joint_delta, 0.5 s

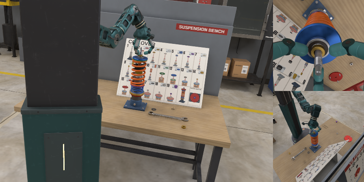R joints 36 64 58 -35 -99 -131, 528 -398 329, 0 0 -100, 14 99 0, 38, tips 0 -27 137, 24 14 136, -23 13 136. Torso joints 655. Base. Camera -895 -37 692, 90 -23 -37, -21 -97 9

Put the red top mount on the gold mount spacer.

R445563454493480497530t500481516i514508515m486508515 B500500500
